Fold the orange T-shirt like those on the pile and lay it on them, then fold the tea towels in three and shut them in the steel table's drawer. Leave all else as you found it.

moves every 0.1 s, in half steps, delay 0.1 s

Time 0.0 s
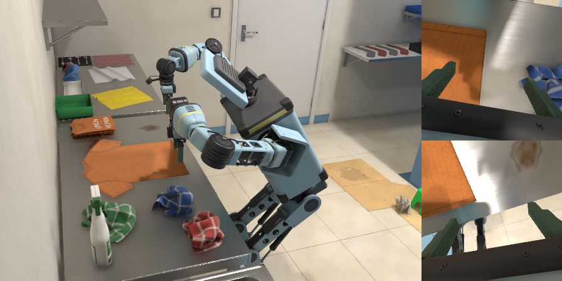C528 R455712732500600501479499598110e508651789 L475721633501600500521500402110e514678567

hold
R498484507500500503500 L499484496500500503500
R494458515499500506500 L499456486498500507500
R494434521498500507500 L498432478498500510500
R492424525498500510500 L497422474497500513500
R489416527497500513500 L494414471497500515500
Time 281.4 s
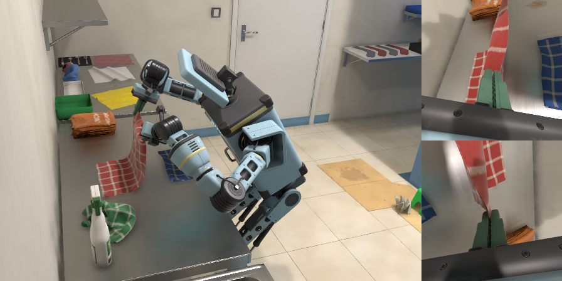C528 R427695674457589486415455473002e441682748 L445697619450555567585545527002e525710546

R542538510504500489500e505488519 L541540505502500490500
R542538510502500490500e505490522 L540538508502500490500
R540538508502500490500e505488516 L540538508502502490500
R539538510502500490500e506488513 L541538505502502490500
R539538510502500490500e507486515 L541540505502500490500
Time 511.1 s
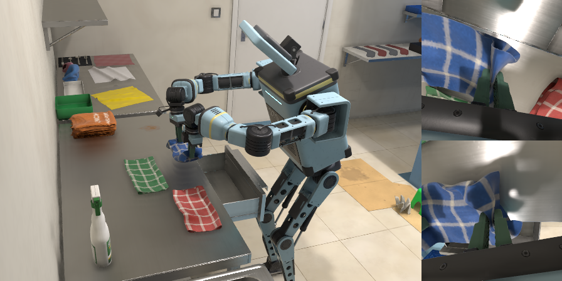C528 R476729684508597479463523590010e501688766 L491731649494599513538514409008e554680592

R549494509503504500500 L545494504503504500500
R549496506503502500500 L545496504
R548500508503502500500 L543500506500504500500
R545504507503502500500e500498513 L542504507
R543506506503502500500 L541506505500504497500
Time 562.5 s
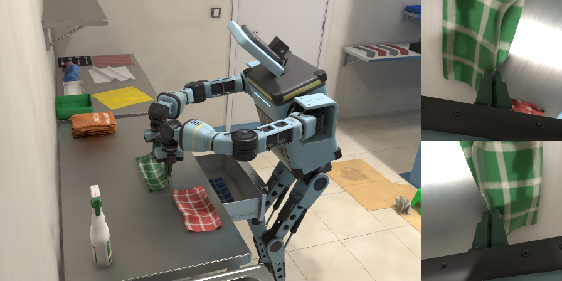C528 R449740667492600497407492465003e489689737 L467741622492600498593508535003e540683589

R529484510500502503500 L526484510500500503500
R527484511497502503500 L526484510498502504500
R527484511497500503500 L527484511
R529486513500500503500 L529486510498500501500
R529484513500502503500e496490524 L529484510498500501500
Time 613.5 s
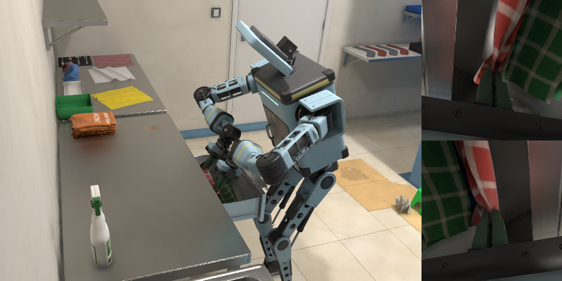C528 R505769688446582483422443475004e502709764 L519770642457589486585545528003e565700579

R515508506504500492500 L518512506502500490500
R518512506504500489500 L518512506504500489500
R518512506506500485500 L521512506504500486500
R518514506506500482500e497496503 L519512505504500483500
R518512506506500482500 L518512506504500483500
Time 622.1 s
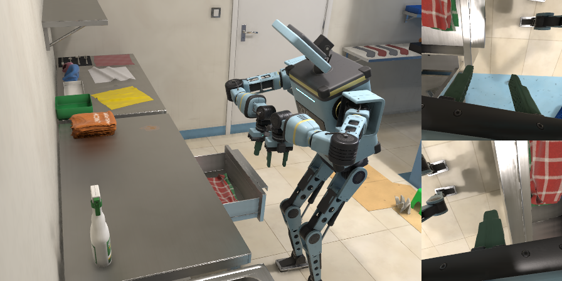C528 R565751696487599496406486470000e541696767 L581735640501600500599500514058e626677577

hold
hold
hold
hold
R500514500500500503500
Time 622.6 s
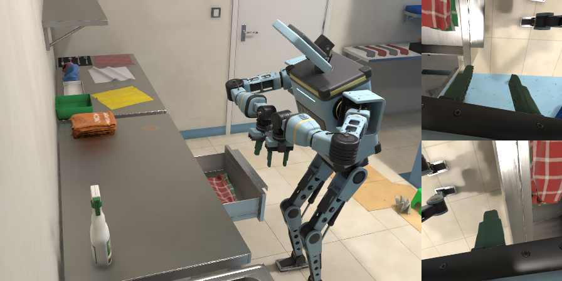C528 R566751696487599496406486470000e541696767 L581734640500600500599500514058e626677577

R499530498498500504500
R497536497498500504500
R497534497498500504500
R497534497498500504500
R499534498498500504500
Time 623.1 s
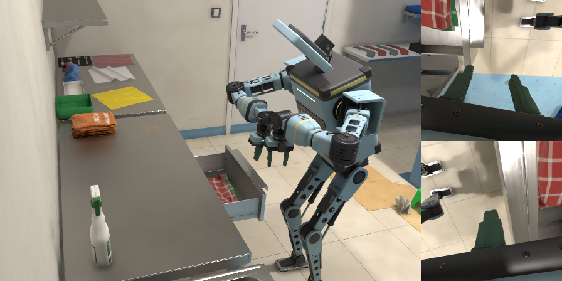C528 R565760695483598495406482470000e543701767 L582734640500600500599500514058e626677577

R499534498498500504500
R497532497498500504500
R493520495498500504500
R488506495498500504500
R485500494498500504500
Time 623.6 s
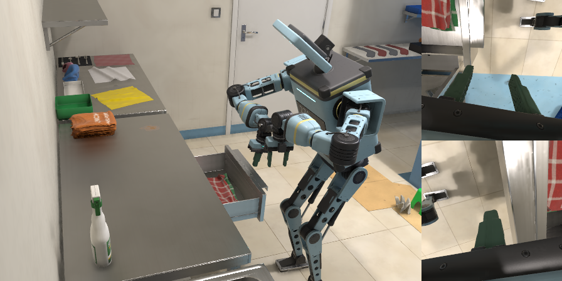C528 R564766694480598493407478470000e544704767 L582734640500600500599500514058e626677577

R483500496
R483500496500500503500
R483500496500500503500
R477500491498500504500
R468500490498500504500
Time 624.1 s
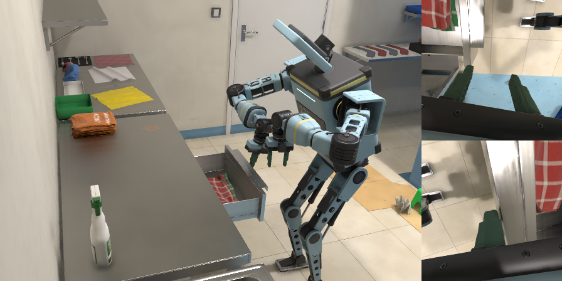C528 R559767693477597493408476470000e544704767 L582734640500600500599500514058e626677577

R460500486498500507500
R460500486498500507500
R460500486
R461500488498500504500e497488497
R460500486498500507500
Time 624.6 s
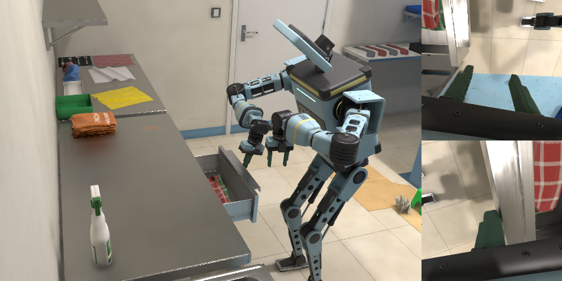C528 R549767690473596491409472471000e543702767 L582734640500600500599500514058e626677577

R461500488498500507500
R461500488498500507500
R461500488
R461500488497500505500
R461500488498500507500
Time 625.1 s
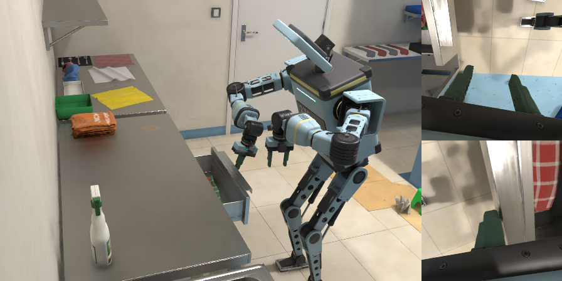C528 R540767687468594490410467471000e543701766 L582734640500600500599500514058e626677577

R461500488498500507500
R461500488
R461500488498500504500
R461500488498500507500
R463500486498500507500
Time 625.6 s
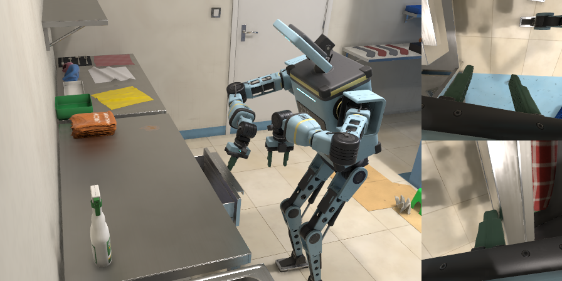C528 R530767684464593488412462472000e543701764 L582734640500600500599500514058e626677577

R463500486499500506500
R464500488498500504500e498492491
R464500488497500505500
R464500488498500507500
R461500488
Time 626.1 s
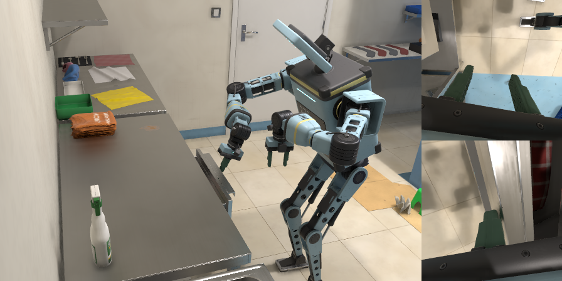C528 R521767680460591487414458472000e543700762 L582734640500600500599500514058e626677577

R461500488499500506500
R461500488498500507500
R464500488
R466500489498500504500
R478500492
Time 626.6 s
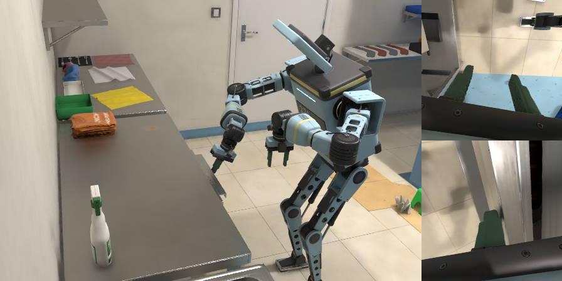C528 R511767677456589486415454473000e543700758 L582734640500600500599500514058e626677577

hold
hold
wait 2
R497498500
R493498498
R492498496
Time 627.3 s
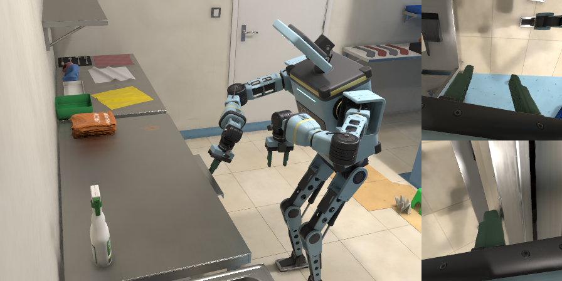C528 R510767677456589486415454473000e544700758 L582734640500600500599500514058e626677577

R489498496500498503500
R489498496
R489498496
R489498496
R489498496
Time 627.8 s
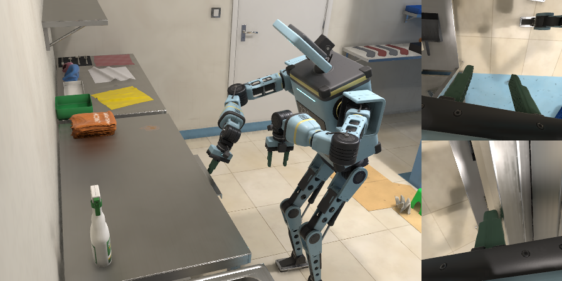C528 R507767676456588486416453472000e544700757 L582734640500600500599500514058e626677577

R488498495
R488498495
R489498496
R492500496
R492500496
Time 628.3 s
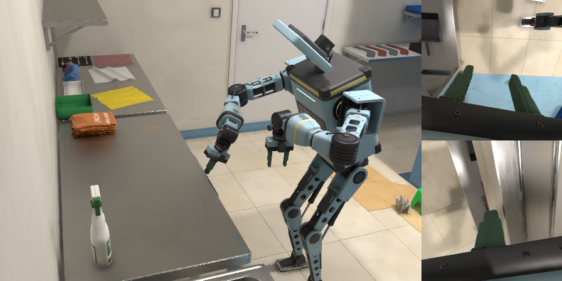C528 R504767675455588485416453472000e544700755 L581734640500600500599500514058e626677577

R490500498
R492500499
R493500498
R493500498
R489500496498500501500
